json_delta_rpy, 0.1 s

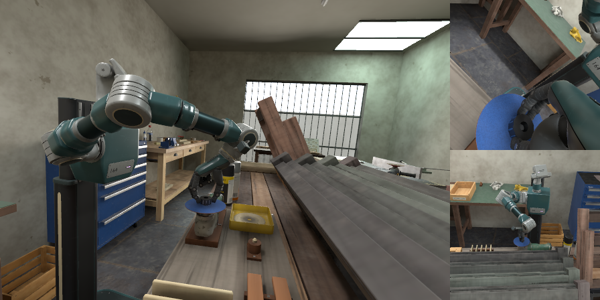R 512 -81 138, 0 0 -100, -93 -37 0, 30, tips 15 24 124, 23 69 125, 6 70 125, -10 42 56, -22 42 51. Base. Camera 712 -644 354, -26 96 -11, 96 27 7

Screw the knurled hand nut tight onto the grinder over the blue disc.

{"arm": {"position": {"x": -0.3, "y": -0.4, "z": -0.3}, "rotation": {"roll": 0.3, "pitch": -0.2, "yaw": -11.6}, "grip": 0.16, "thumb": {"thumb_x": 0.0, "thumb_y": 2.0, "thumb_z": 0.0}, "index": {"index_x": 0.0, "index_y": -1.1, "index_z": 1.0}}}
